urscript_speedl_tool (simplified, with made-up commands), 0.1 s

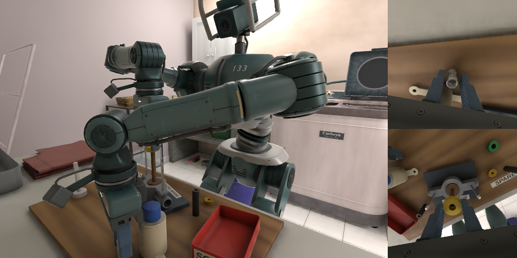R -106 155 507, 0 100 -1, -55 1 83, 31. L -128 286 321, 0 100 0, -54 0 84, 28. Base. Camera 1125, 0 23 97, 100 0 0

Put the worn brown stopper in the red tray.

right: speedl(in_tool([0.111, 0.096, -0.046, 0.00, 0.00, 0.00]), a=5)
right: rq_move(253)
left: speedl(in_tool([-0.004, 0.005, -0.115, 0.00, 0.00, 0.00]), a=5)
left: rq_move(190)
set_base([0.000, 0.000, 0.00])
